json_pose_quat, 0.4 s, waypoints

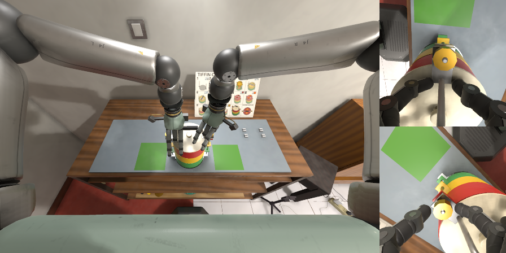R 457 -96 231, -3 0 -100, -73 68 2, 31, tips 0 -25 144, 23 87 140, 0 24 146, -23 87 140. L 456 58 221, 2 0 -100, 100 1 2, 24, tips 0 22 142, 23 -100 131, 0 -20 144, -23 -96 135. Base. Head 0 52. Camera 128 0 699, 61 0 -79, 0 -100 0
{"right": {"position": [0.457, -0.096, 0.231], "rotation": [0.012, 0.398, -0.917, -0.007], "gripper": 0.031, "thumb": [0.000, -0.025, 0.144], "index": [0.023, 0.087, 0.140], "middle": [0.000, 0.024, 0.146], "ring": [-0.023, 0.087, 0.140]}, "left": {"position": [0.456, 0.058, 0.221], "rotation": [0.006, 0.703, 0.711, 0.005], "gripper": 0.024, "thumb": [0.000, 0.022, 0.142], "index": [0.023, -0.100, 0.131], "middle": [0.000, -0.020, 0.144], "ring": [-0.023, -0.096, 0.135]}, "base": [0.000, 0.000, 0.000], "head": [-0.001, 0.907]}

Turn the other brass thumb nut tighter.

{"right": {"position": [0.459, -0.096, 0.231], "rotation": [0.008, 0.563, -0.827, -0.004], "gripper": 0.033, "thumb": [0.000, -0.026, 0.144], "index": [0.023, 0.102, 0.130], "ring": [-0.023, 0.101, 0.131]}, "left": {"position": [0.454, 0.059, 0.210], "rotation": [-0.001, 0.704, 0.711, 0.001], "gripper": 0.035, "thumb": [0.000, 0.028, 0.145], "index": [0.023, -0.100, 0.132], "middle": [0.000, -0.026, 0.146], "ring": [-0.023, -0.101, 0.131]}, "head": [0.001, 0.907]}
